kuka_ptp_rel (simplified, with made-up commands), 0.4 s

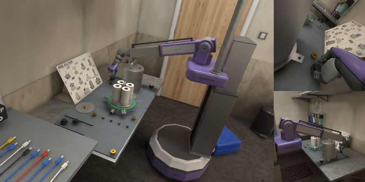R joints 12 71 259 39 -68 -94, 761 -31 757, 0 0 -100, 37 93 0, 19, tips 15 31 122, 24 63 123, 7 66 123, -8 29 68, -16 30 59. Torso joints 706. Base. Camera 291 1534 1555, 13 -86 -49, -97 -22 14

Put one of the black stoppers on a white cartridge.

PTP_REL {A1 -4.40, A2 5.33, A3 -50.3, A4 -1.23, A5 -2.58, A6 5.64}
GRIP(3.7)
SET_thumb({thumb_x 0.1, thumb_y 2.1, thumb_z -2.0})
SET_index({index_x 0.1, index_y -2.2, index_z -0.2})
SET_middle({middle_x -0.8, middle_y -1.0, middle_z 0.0})
SET_ring({ring_x 0.1, ring_y 0.3, ring_z -2.1})
SET_little({little_x -0.7, little_y 0.8, little_z -0.9})
